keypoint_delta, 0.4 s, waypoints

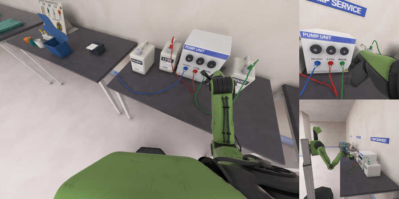R 340 450 418, -9 88 46, 79 -23 57, 13, tips 15 27 124, 15 67 126, 7 43 74, -10 40 66. Base. Head 4 58. Camera 627, 0 85 53, 100 0 0

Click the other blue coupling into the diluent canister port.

R499499501496502497503500502t500500500i500500500m500501499r500500499 B500500596
